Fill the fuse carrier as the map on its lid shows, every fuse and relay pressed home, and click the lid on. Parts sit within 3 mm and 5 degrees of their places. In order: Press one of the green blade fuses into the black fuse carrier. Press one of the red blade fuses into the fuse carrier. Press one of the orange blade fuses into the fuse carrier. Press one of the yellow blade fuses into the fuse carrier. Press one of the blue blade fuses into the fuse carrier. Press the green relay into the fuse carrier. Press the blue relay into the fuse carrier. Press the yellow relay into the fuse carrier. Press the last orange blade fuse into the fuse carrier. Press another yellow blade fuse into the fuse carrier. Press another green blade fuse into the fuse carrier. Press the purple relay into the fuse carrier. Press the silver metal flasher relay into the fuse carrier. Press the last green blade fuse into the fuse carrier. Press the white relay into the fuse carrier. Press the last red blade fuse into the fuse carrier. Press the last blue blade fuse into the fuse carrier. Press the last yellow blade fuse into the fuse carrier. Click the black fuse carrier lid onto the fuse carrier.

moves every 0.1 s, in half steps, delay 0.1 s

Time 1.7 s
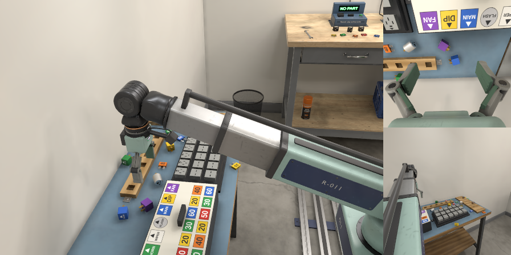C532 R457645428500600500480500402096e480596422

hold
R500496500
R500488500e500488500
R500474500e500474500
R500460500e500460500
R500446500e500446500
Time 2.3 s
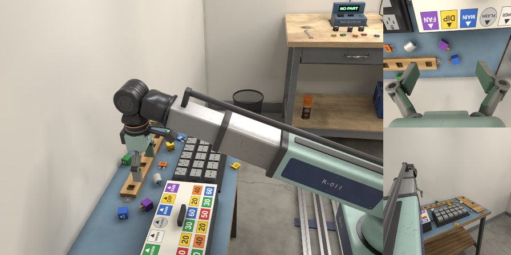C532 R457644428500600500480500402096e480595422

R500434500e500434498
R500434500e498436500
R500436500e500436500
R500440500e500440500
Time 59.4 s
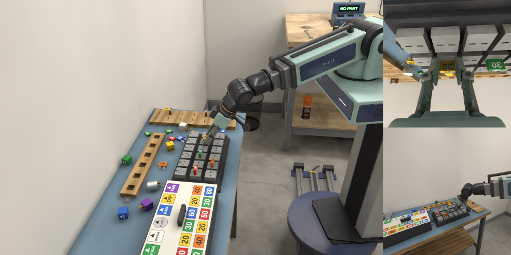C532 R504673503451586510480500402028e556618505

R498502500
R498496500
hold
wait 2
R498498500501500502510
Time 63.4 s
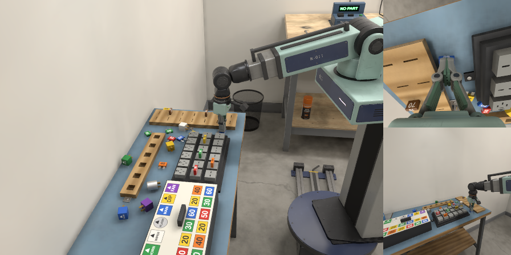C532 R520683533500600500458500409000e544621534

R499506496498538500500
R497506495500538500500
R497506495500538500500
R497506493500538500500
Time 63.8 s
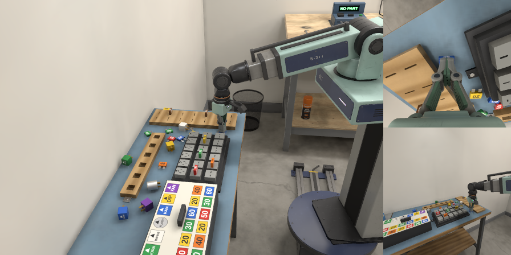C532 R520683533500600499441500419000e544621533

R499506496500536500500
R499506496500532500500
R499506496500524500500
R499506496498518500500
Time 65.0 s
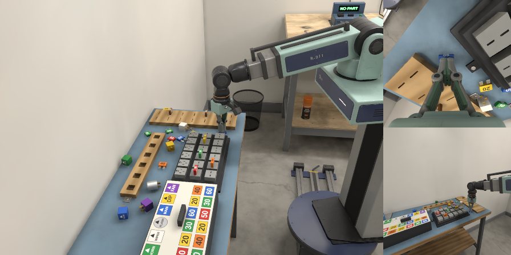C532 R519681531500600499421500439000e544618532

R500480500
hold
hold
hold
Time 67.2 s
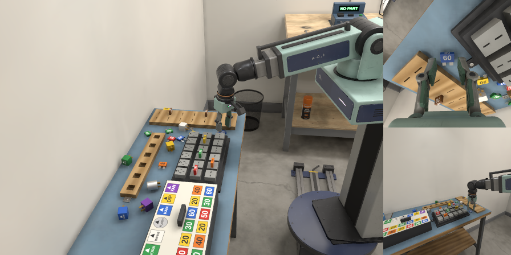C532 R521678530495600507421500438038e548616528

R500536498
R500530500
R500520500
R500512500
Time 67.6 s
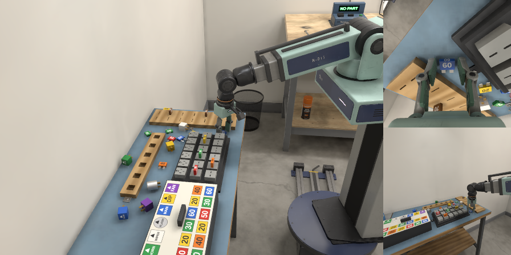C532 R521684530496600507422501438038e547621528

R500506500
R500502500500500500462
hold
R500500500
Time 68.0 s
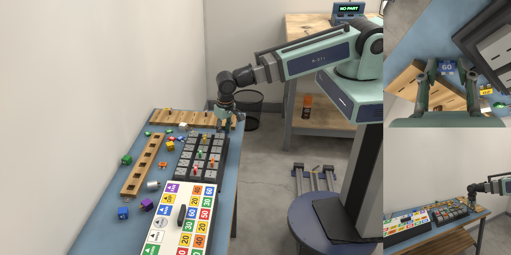C532 R520685530495600507422501438035e547622528

hold
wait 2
R500492500500500502500
R500478500499500504500
R496450493498498510500
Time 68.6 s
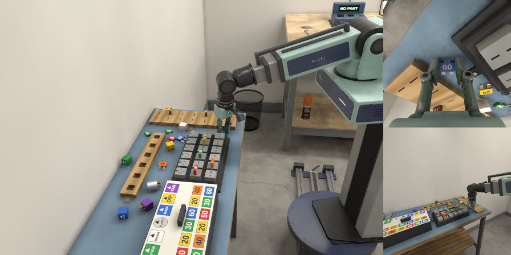C532 R520684530495600507422500438028e548621528

R489416479498496518500
R479398458505482524500
R467400437515462524500
R463420428532440522500
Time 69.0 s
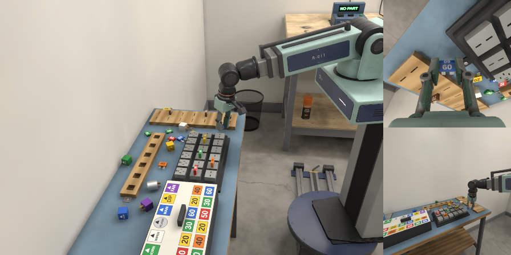C532 R519672526486599506425493434028e552610523

R465444432547422519500
R470464442560412514500
R475476449567408512500
R477484456572408507500
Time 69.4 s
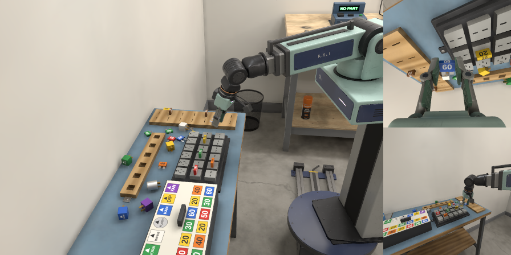C532 R514663517472594519452504412028e554607512

R481488459575410503500
R482490463578412500500
R484492463581414498500
R483494465583416495500
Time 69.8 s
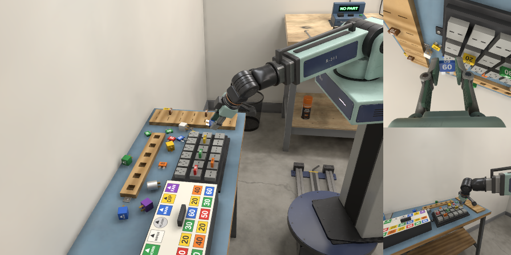C532 R510661509453579539504546411028e561613496

R485496468586420493500
R485498468588422492500
R486500470591424490500
R486500470593428489500
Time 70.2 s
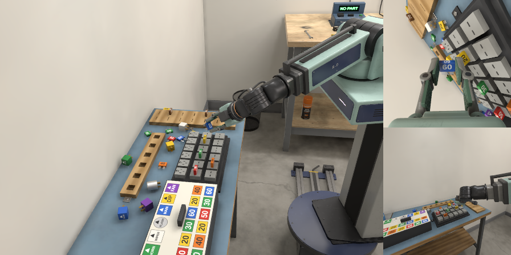C532 R508660504435560547538579452028e567621489

R486502470597430488500
R486504470600434486500
R486506472602436487500
R486506472604440487500
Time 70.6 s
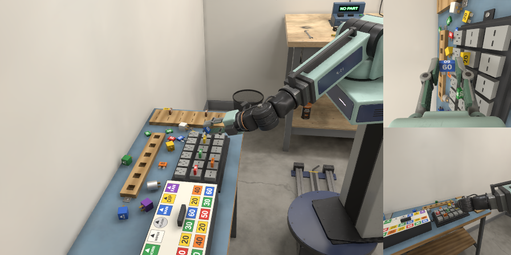C532 R506661499420539545550585516028e572631486

R486508474606442488500
R486510474608446488500
R487514474609448489500
R487518476605454490500
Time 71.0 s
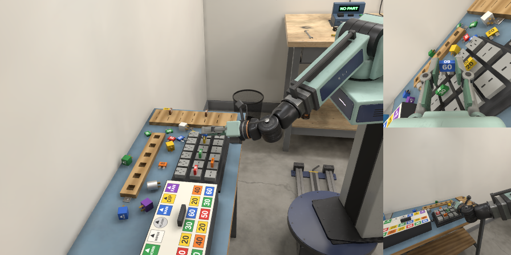C532 R503662495409520535540555573028e574640488

R489522479594460491500
R492526484576470493500
R494528488551480493500
R497526495528488496500
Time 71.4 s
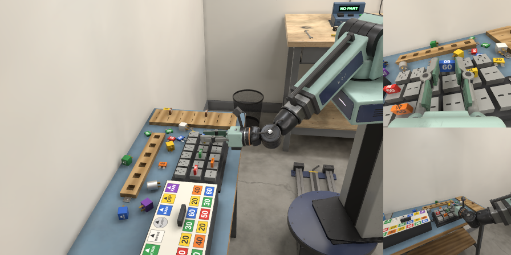C532 R502666492403510522523509597028e575648491

R499516498513494497500
R500508500504498499500
hold
hold
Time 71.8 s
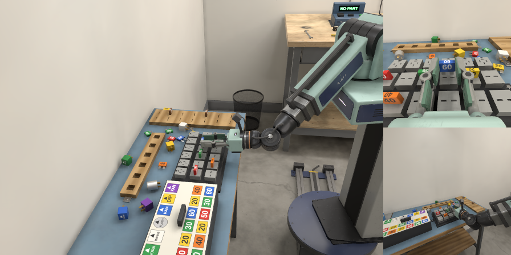C532 R502668491402509520520500598028e575650491

R500504502500502500500
R500508502
R500512502
R500512500
R500514500
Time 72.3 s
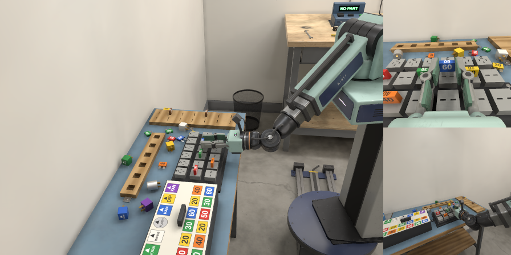C532 R502669492403509520520500598028e575650491

R500514500
R500516500
R502520500
R500524500501500496500
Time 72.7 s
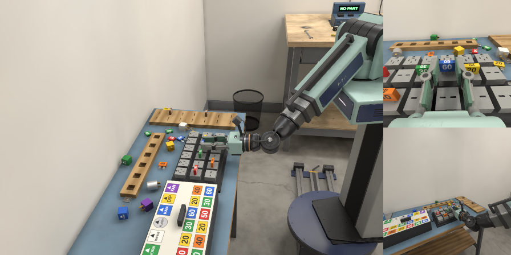C532 R502671492402508520520500598028e575652491

R500528500499500494500
R500528500498502489500
R500532500496502489500
hold
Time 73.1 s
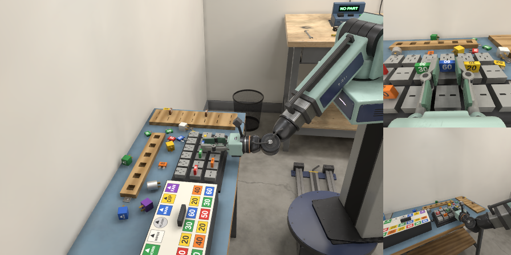C532 R502672492402507520520500598028e575654491

hold
hold
R500516500499500494500
R500508500499500496500
R500502500500500498500
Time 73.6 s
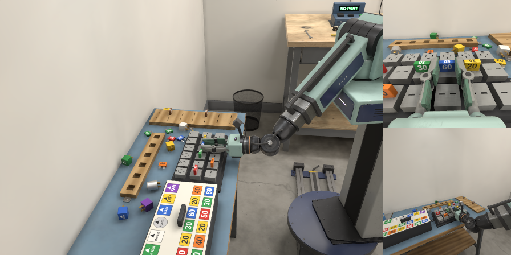C532 R502673492402508520520500598028e575654491

R500498500
R500498500500502500500
hold
hold
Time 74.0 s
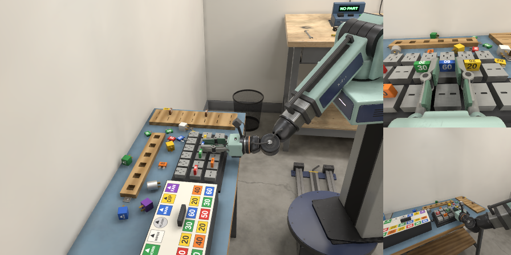C532 R502673492402509520520500598028e575654491

hold
R500498500500500500510
R500498500500500500505
R500486500
R500470502498500500500
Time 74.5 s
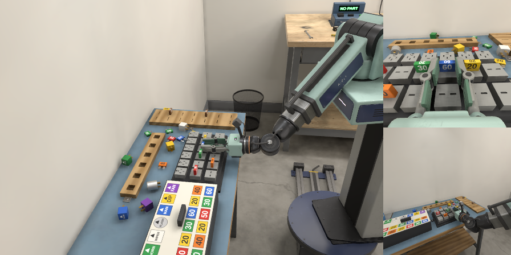C532 R502673492402509520520500598037e575654491

R492442500488502499500
R481424502474504498500
R459422501446510496500
R440432502421516494500
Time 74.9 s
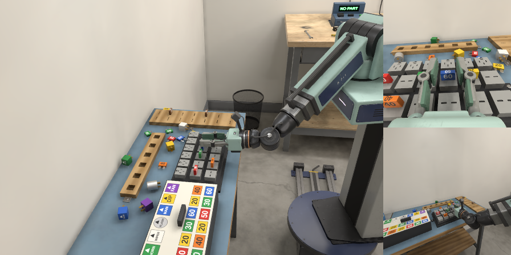C532 R500664492403511521522508597033e573643491

R424448501401522493500
R418460499393526493500
R416470499391532493500
R416478499391538493500
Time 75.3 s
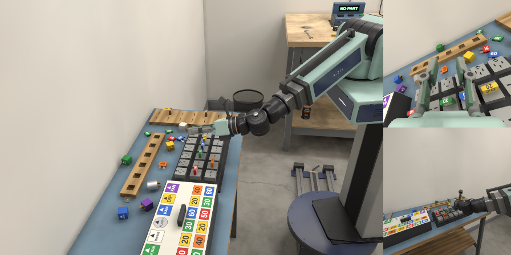C532 R488656492406527522534553577033e560630490

R414484500393544491500
R414490498395548492500
R414494500397554492500
R414498500401558491500
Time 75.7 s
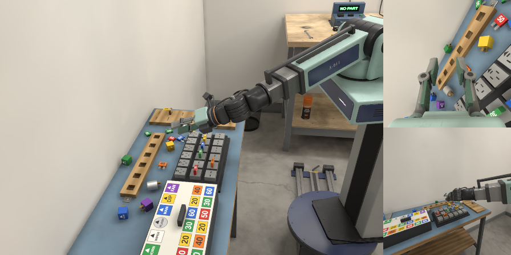C532 R475653492414546522550583525033e544620489

R414502500403564492500
R414504500406568490500
R414508500410572491500
R414512500414576490500
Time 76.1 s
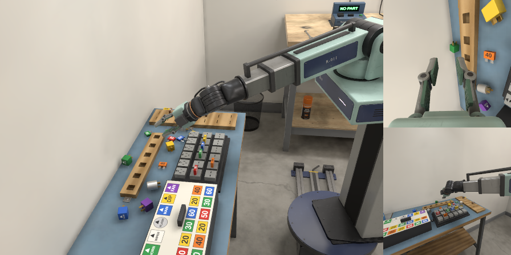C532 R461653492425562522552576462033e524614488

R414518500418580489500
R414522500422584490500
R414530500427588489500
R414538500430590490500
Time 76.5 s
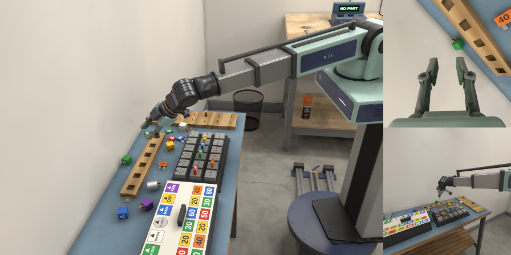C532 R447656492439576521527545415033e503610488

R416550501435592489500
R420562500441590488500
R432574503453578489500
R447580500465560490515
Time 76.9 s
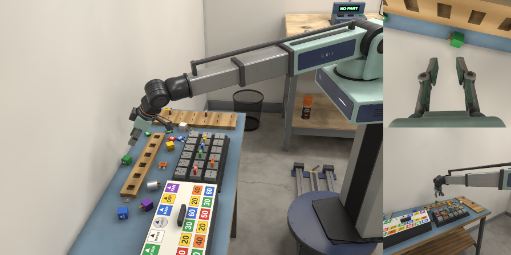C532 R433664492454587518482511402033e481613488

R467572501479538493500
R484556500488522497500
R494534501
hold
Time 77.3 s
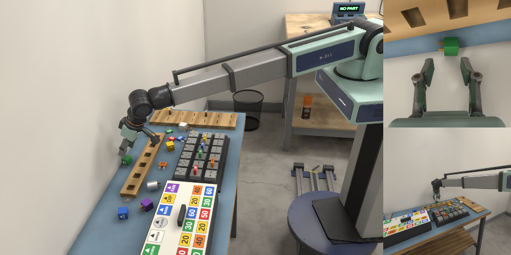C532 R428674492461591517461501408048e474619489

hold
hold
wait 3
R500506500
R498514500
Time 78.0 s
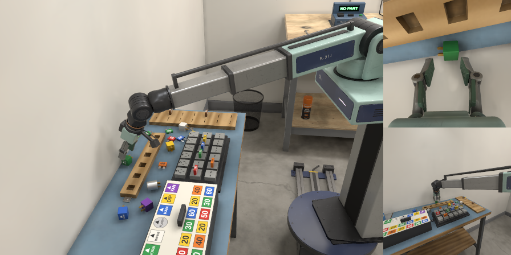C532 R428676492461591517460500408048e474621489

R499526498
R497534497
R499536498
R500532498
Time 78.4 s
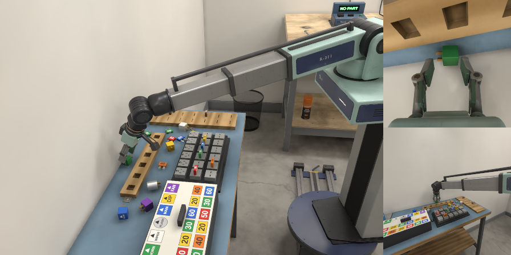C532 R427681492461591517460500408048e473625488

R500524500
R500516500
hold
R500504500500500500460
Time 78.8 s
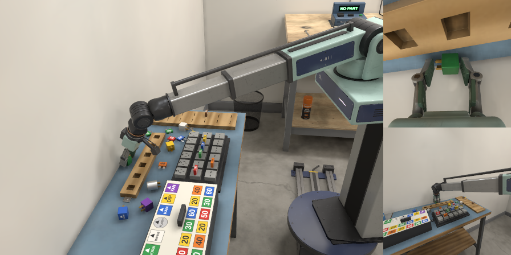C532 R427684492461591517460500408048e473628488

R500502500500500500460
R500500500500500500460
R500500500500500500460
R500500500500500500490
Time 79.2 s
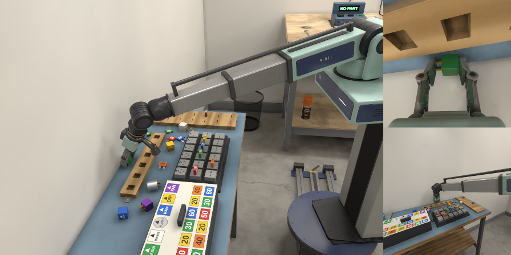C532 R427684492461591517460500408038e473628488

R500500500500500500490
R500498500500500500490
R500486500
R505470497
R522454485500504500500
R549446466500510500500
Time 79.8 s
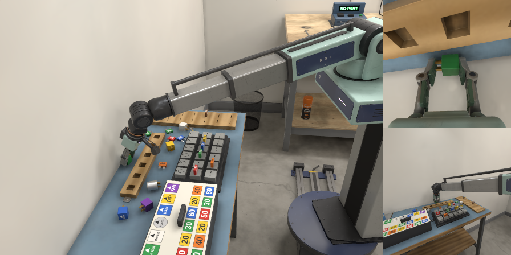C532 R428682491461591517460500408038e474625488

R584452441500520500500
R612464424500526500500
R630484411500530500500
R632506412500530500500
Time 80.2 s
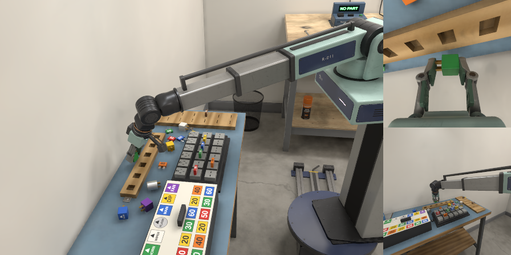C532 R441675482463591521451500413038e488619477

R610532425500526500500
R583550445500520500500
R547554468
R524548485
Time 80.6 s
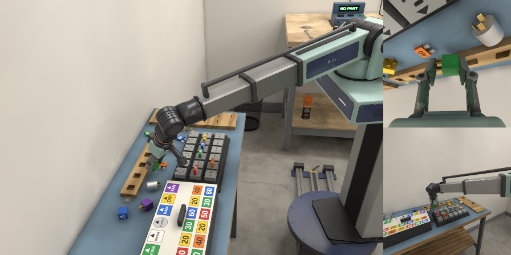C532 R458679471466590526439500421038e500625466

R508530494
R502516499
hold
hold
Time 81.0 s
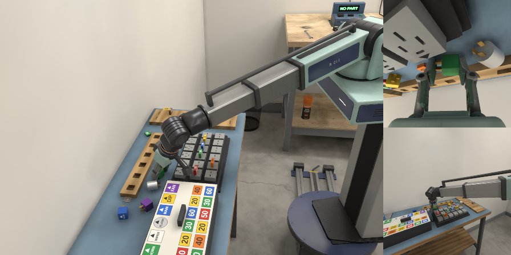C532 R460684470467591526438500421038e501628466

hold
R500500500500500500510
R500500500500500500509
hold
hold
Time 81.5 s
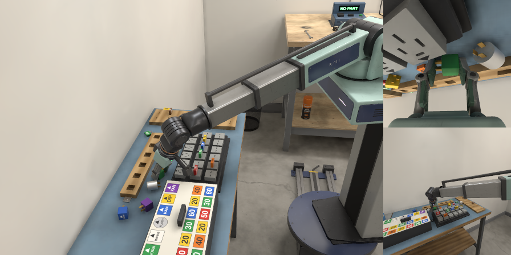C532 R460684470467591526438500421045e501628466

R500498500
R500488500
R500474500500504500500
R499456498497520497500
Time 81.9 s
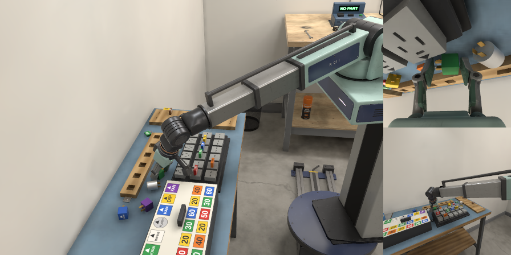C532 R460683470467591526438500422047e501627466

R499444498491542496500
R495446495485568492500
R495454495483588492490
R493468494488600491500
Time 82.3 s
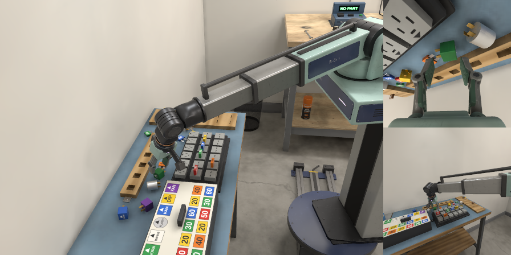C532 R459675469478593528417498444047e494618464

R493476494492606492500
R493486494497608493500
R493490494504608493500
R495498495508606494500
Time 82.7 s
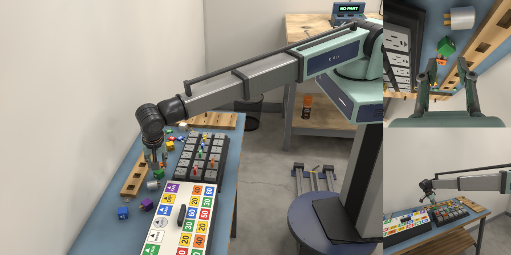C532 R458672468500595532400500499037e481615460

R495504495512602494500
R497512495515590495500
R497516497515576495500
R497522497513554497500
